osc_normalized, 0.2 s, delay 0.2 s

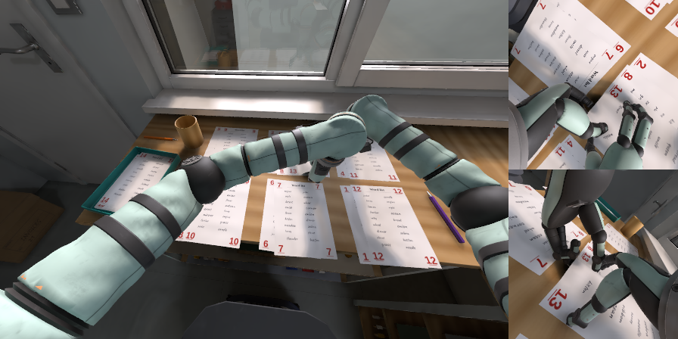R 600 -128 8, -15 2 -99, 4 100 1, 81, tips 14 -13 101, 17 92 102, 3 97 100. L 568 -121 31, 74 -3 -67, 67 -3 74, 17, tips 12 -19 104, 13 -60 105, 6 -37 63. Base. Head 6 36. Camera 235 8 452, 59 9 -80, 10 -99 -3

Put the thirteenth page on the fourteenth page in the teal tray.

[0.001, 0.001, 0.004, 0.000, 0.000, 0.000, -1.00, 0.000, -0.007, -0.001, 0.000, 0.000, 0.000, 0.000, 0.000, 0.000, 0.012, 0.002, -0.004, 0.000, 0.000, 0.000, 0.79, 0.001, -0.009, 0.000, 0.000, 0.011, 0.000, 0.000, 0.000, 0.000, 0.000, 0.000, 0.000, 0.000, 0.000]
